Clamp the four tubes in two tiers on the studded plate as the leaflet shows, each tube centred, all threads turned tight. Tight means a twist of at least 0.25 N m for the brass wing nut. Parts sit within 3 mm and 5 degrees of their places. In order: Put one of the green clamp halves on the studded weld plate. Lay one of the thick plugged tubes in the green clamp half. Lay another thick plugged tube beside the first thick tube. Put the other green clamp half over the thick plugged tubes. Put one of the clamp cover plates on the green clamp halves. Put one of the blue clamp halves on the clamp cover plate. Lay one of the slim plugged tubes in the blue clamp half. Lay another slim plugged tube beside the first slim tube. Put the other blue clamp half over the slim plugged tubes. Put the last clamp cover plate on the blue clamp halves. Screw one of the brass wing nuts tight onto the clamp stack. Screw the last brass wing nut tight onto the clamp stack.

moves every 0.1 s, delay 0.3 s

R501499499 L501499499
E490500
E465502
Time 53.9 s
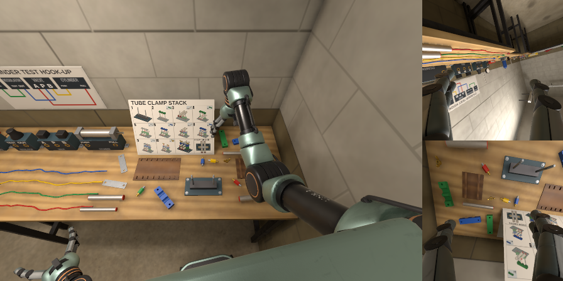C553 R521642371500600500402500480126t500425646i512574647m488574647e539610298 L366674267417529548445470422126t500575645i512426647m488426647e423613173 E488552

E432503
E402505
E386505
E392505
E417504
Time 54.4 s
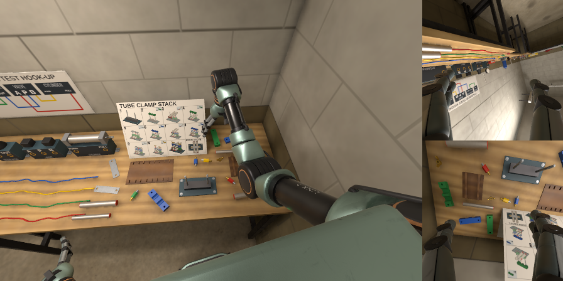C553 R507642373500600500404500470126t500425646i512574647m488574647e532610302 L363674253413529539453470417126t500575645i512426647m488426647e430613166 E482553

hold
hold
hold
hold
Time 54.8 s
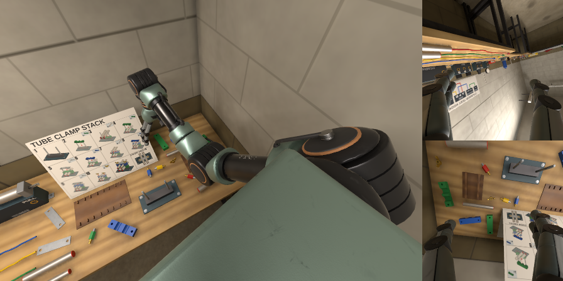C554 R445642362500600500426500432126t500425646i512574647m488574647e498609308 L366674192404529498493470405126t500575645i512426647m488426647e464612142 E457554

hold
hold
hold
B502502500
B509509499
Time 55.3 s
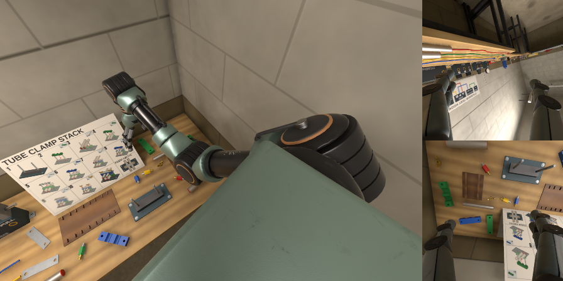C555 R435642357500600500432500427126t500425646i512574647m488574647e492609308 L370674181405529490500470405126t500575645i512426647m488426647e471612139 E453554

B520520498
B531531497
B539540496
B543544495
B543544495
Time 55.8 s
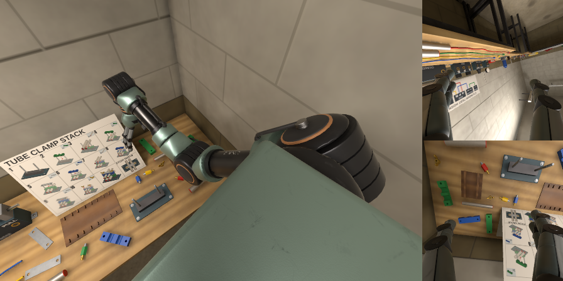C555 R434642357500600500432500427126t500425646i512574647m488574647e489609308 L369673181405529490501470405126t500575645i512426647m488426647e468612139 E453554

B539540496
B531532497
B522522498
B511510499
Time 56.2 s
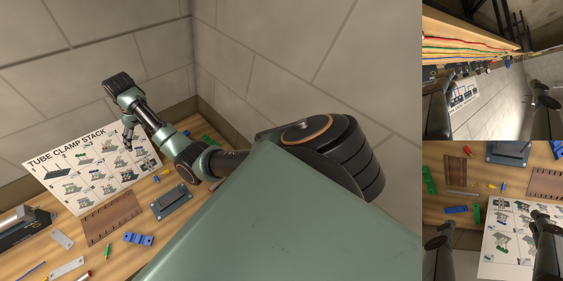C555 R435642357500600500432500427126t500425646i512574647m488574647e493609308 L370674182405530491500470405126t500575645i512426647m488426647e472612139 E453554

hold
hold
hold
hold
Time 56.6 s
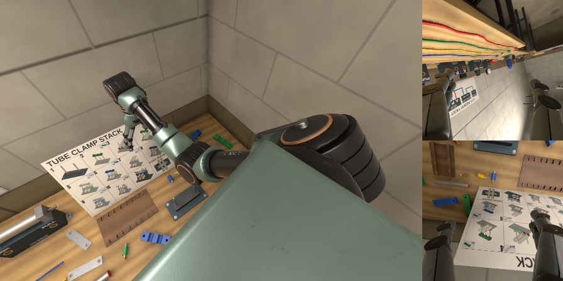C555 R437642357501600500432501427126t500425646i512574647m488574647e495610308 L372674182405530491500470405126t500575645i512426647m488426647e474612139 E453554

hold
hold
hold
hold
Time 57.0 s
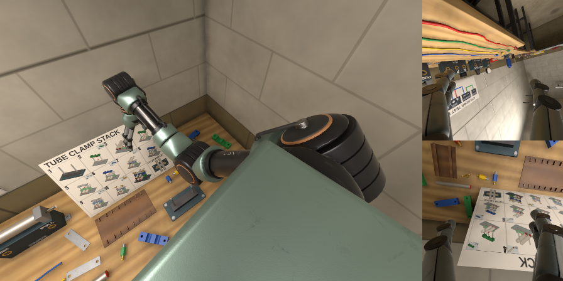C555 R435642357500600500432500427126t500425646i512574647m488574647e491609308 L369673181405529490501470405126t500575645i512426647m488426647e470612139 E453554

hold
hold
R509510505501502501500t500506500i500494500m500494500
R517522512502505501500t500512500i500488500m500488500
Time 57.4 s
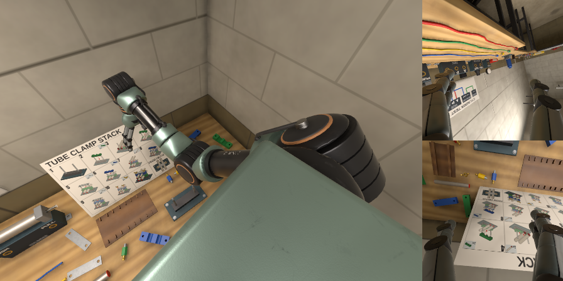C555 R435642357500600500432500427126t500425646i512574647m488574647e493609308 L370674181405529490500470405126t500575645i512426647m488426647e472612139 E453554

R529533518503507501500i500489500m500489500
R537538521505508502500t500510499i500490499m500490499
R544541521506508503500t500507500i500489500m500489500
R548541521507508502500t500506500i500489500m500489500
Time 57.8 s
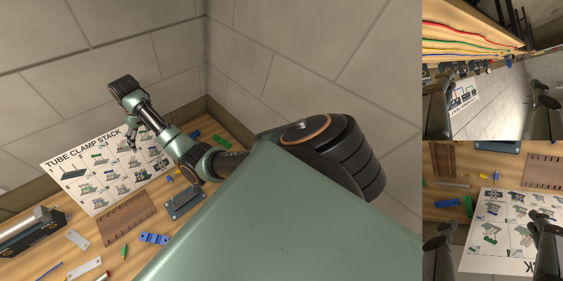C555 R438646359500600501430501429120t500431646i512568647m488568647e496612309 L370674182405529490500470405126t500575645i512426647m488426647e471612139 E453554

R550538520508507501500t500505500i500488500m500488500
R552536520509506501500t500506500i500489500m500489500
R554532518509505501500t500507500i500489500m500489500
R557529517510504500500t500508500i500488500m500488500
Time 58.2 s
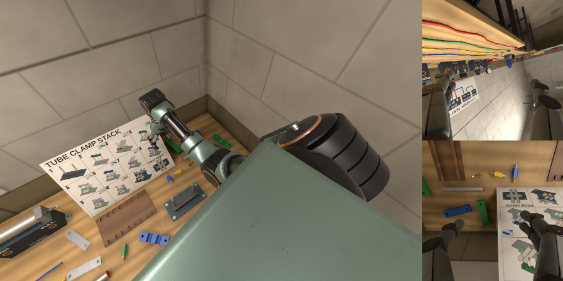C555 R454662368497600509422504438095t500442646i512554647m488554647e512620308 L370674181405529490500470405126t500575645i512426647m488426647e471612139 E453554

R560525515511502500500t500509500i500488500m500488500
R563522514512500499500t500509500i500495500m500495500
R564517512513497499500t500509500i500495500m500495500
R564512510513494498500t500509500i500496500m500496500
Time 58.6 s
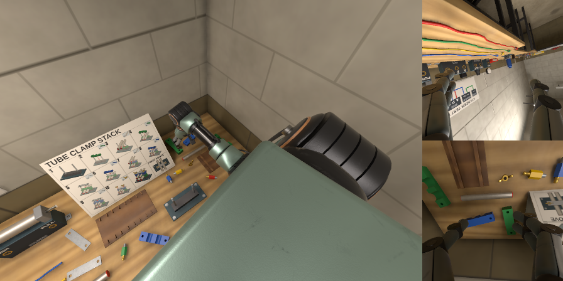C555 R476676376498598522417511445075t500449646i512541647m488541647e533626307 L370674181405529490500470405126t500575645i512426647m488426647e471612139 E453554

R562506506513490498500t500503500i500499500m500499500
R556501502513487498500t500507499i500492499m500492499
R545498498511486497500t500503500i500499500m500499500
R531496495508486498500t500505500
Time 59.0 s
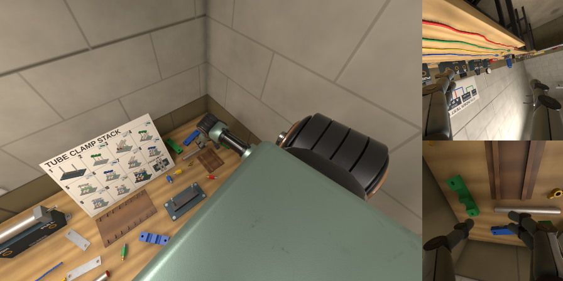C555 R502684382498592538420522444057t500460646i512534647m488534647e560624305 L370674182405529490500470405126t500575645i512426647m488426647e471612139 E453554

R515497496504491499500t500508499i500496499m500496499
Rt500503500i500501500m500501500
hold
R499499499
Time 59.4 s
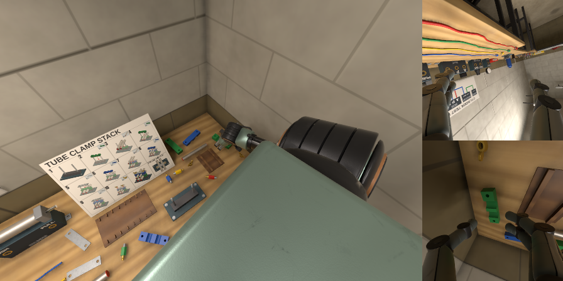C555 R520684382493586551432533435048t500465646i512530647m488530647e583612304 L369673182405529490500470405126t500575645i512426647m488426647e470612139 E453554

R500499499
R501500500499500499500t500499500
R500506507493500498500
R497512514486500497500
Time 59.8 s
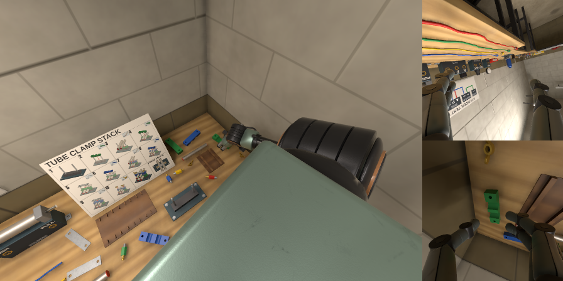C555 R521683381491585552434534433045t500468645i512531647m488531647e586610304 L370674182405529490500470405126t500575645i512426647m488426647e471612139 E453554

R494517521479500496500
R493520524475500496500
R493519522476500496500
R494518518479500497500
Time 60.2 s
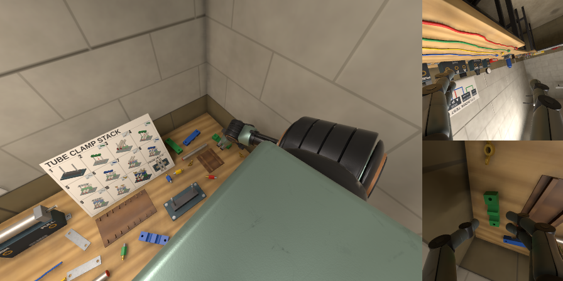C555 R521686384493590544435529430046t500468646i512531647m488531647e581612308 L369673182405529490500470405126t500575645i512426647m488426647e470612140 E453554

R496517514483500497500
R498516510487500498500
R499516505493500498500
R501513500
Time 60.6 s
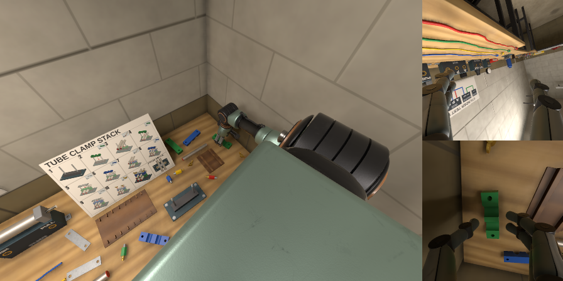C555 R519694391498599513436508424046t500467645i512531647m488531647e562616319 L370673181405529490500470405126t500575645i512426647m488426647e471612139 E453554

R501506499
hold
hold
hold
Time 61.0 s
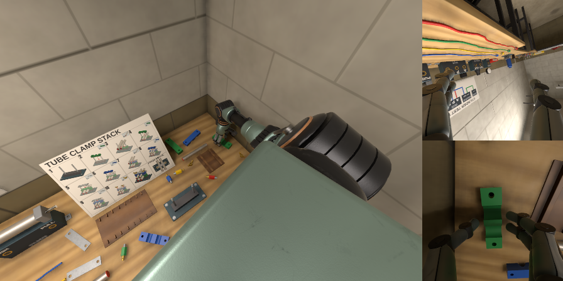C555 R518701394500600500436500423046t500467645i512531647m488531647e548614326 L370674181405529490500470405126t500575645i512426647m488426647e471612139 E453554

hold
hold
hold
R501498499
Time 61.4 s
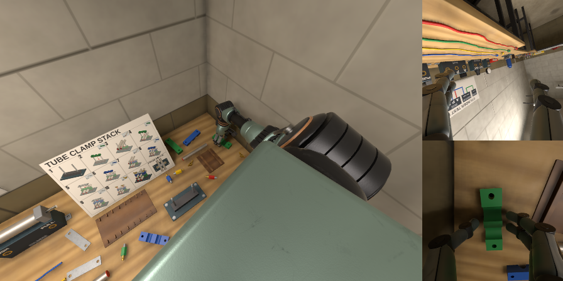C555 R518701394500600500436501423046t500467645i512531647m488531647e547614326 L370673181405529490500470405126t500575645i512426647m488426647e471612139 E453554

hold
hold
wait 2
R500500500
R500502500
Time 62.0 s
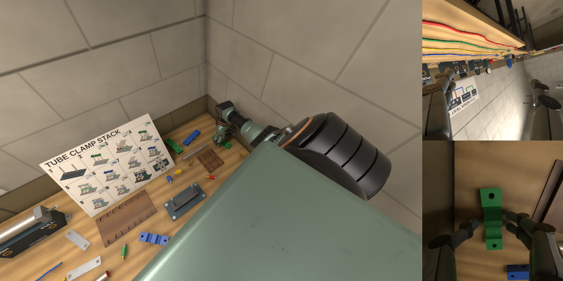C555 R518701394500600500436501423046t500467645i512531647m488531647e548614326 L370674181405529490500470405126t500575645i512426647m488426647e471612139 E453554

R500503500
R500504500
R500505500
R500505499
R500499499
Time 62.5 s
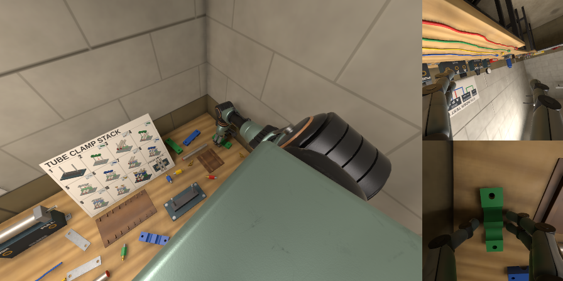C555 R518702395500600500436501423046t500467645i512531647m488531647e547614326 L370674181405529490500470405126t500575645i512426647m488426647e471612139 E453554

hold
hold
hold
R501499499
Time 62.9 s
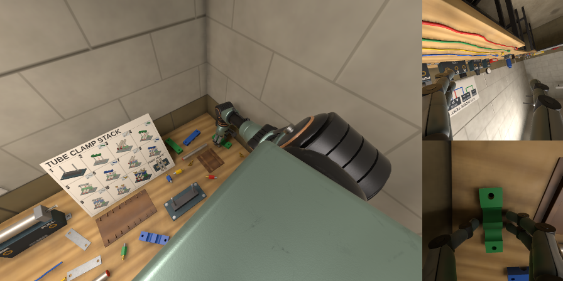C555 R518703395500600500436500423046t500467645i512531646m488531647e546614327 L370674182405529490500470405126t500575645i512426647m488426647e471612140 E453554

hold
R501499499500501500500t500505500i500495500m500495500
hold
Rt500505500i500495500m500495500
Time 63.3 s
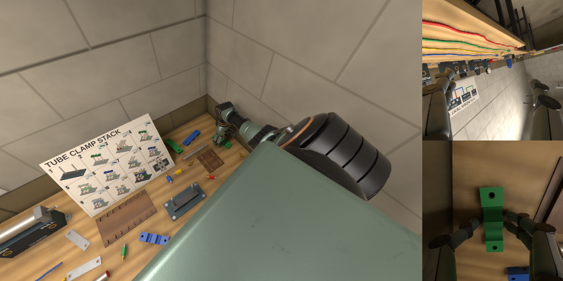C555 R518703395500600500436500423047t500467645i512531647m488531647e546614327 L370674182405529490500470405126t500575645i512426647m488426647e471612139 E453554

Rt500505500i500495500m500495500
Rt500505500i500495500m500495500
Rt500505500i500495500m500495500
Rt500505500i500495500m500495500
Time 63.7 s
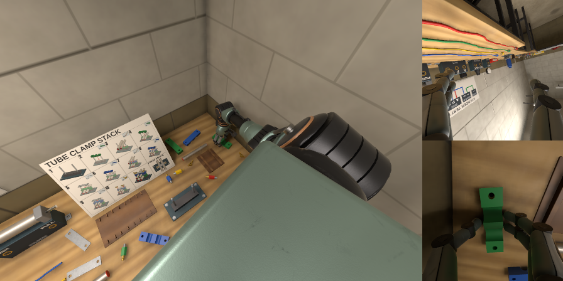C555 R518703395500600500436500423037t500472646i512527647m488527647e546614327 L370674181405529490500470405126t500575645i512426647m488426647e471612139 E453554

Rt500501500i500499500m500498500
Rt500507498i500495499m500495499
Rt500514495i500490497m500490497
Rt500520492i500485495m500485495
hold
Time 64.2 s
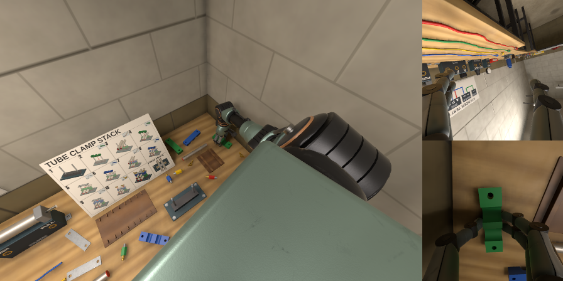C555 R518703395500600500436500423029t500476646i512523647m488523647e546614327 L370674182405529490500470405126t500575645i512426647m488426647e471612139 E453554

R500495499t500519493i500484495m500484495
R500485499
R500476496502502501500
R497471488505506502500
